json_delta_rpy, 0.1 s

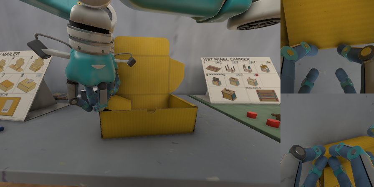R 386 109 87, 37 22 -90, 70 -70 12, 11, tips 0 -13 123, 13 0 123, 0 11 123, -9 0 122. L 480 120 98, 0 6 -100, -73 -68 -5, 43, tips 0 28 123, 27 0 123, 0 -28 124, -27 0 124. Base. Head 0 12. Camera 171 0 161, 98 0 -21, 0 -100 0

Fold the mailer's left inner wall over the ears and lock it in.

{"right": {"grip": 0.20, "middle": {"middle_x": 0.0, "middle_y": 1.0, "middle_z": -0.3}, "ring": {"ring_x": -1.0, "ring_y": 0.0, "ring_z": 0.0}}, "left": {"position": {"x": -0.5, "y": 0.0, "z": -2.8}}}
